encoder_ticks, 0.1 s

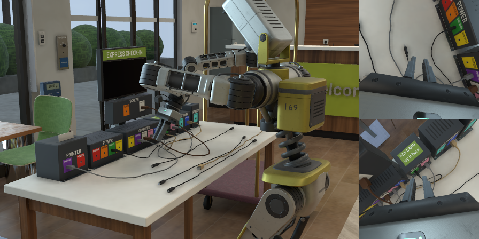R joints 108 31 -111 79 79 -70 70, 622 -210 182, 47 -16 -87, -33 -94 0, 19. L joints 99 18 -109 97 -101 97 -36, 464 124 101, 21 45 -87, 91 -41 0, 19. Torso joints 389. Base. Camera -656 1470 523, 59 -78 -20, -80 -60 0
3278,2400,782,2944,2951,1256,2845,19,3177,2249,811,3147,901,3153,1633,19,389,0,0,2048

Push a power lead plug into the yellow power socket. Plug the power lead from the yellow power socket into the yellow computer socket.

3283,2457,753,2983,2926,1241,2925,19,3170,2254,811,3148,917,3170,1682,19,389,0,0,2048
